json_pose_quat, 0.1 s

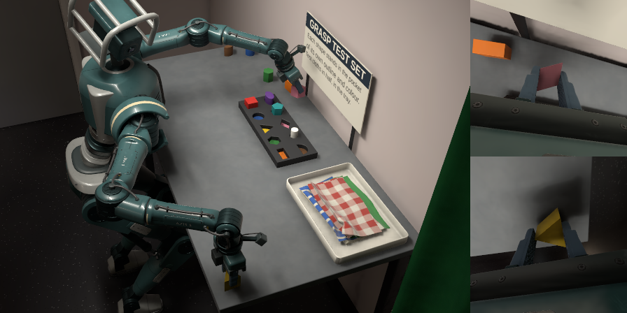R 170 -666 38, 0 1 -100, 7 -100 -1, 41. L 690 37 87, 46 2 -89, 6 -100 0, 28. Base. Camera -117 -1516 1247, 25 71 -66, 94 -33 0
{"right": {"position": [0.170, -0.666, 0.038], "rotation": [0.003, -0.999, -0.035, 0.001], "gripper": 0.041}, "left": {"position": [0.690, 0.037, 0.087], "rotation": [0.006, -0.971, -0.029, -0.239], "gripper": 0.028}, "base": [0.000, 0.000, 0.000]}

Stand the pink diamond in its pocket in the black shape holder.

{"right": {"rotation": [0.003, -0.999, -0.036, 0.000], "gripper": 0.031}, "left": {"position": [0.682, 0.026, 0.108], "rotation": [-0.007, -0.971, 0.022, -0.239], "gripper": 0.000}}
